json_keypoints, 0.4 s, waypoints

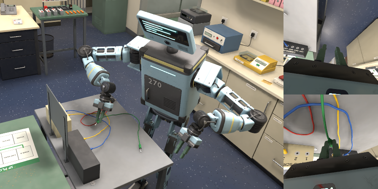R 398 -240 74, 49 9 -87, -22 98 -2, 12. L 440 320 183, 48 -17 -86, 33 94 0, 29. Base. Camera 1479 649 1196, -73 -41 -54, -55 83 11
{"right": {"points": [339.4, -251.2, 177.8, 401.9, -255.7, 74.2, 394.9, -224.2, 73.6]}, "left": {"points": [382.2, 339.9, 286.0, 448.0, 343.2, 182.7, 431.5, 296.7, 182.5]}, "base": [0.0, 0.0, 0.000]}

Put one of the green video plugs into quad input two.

{"right": {"points": [348.7, -328.1, 183.1, 404.7, -354.0, 79.7, 409.4, -334.6, 79.3]}, "left": {"points": [397.5, 325.2, 285.4, 458.6, 300.6, 182.1, 424.1, 265.5, 181.8]}}
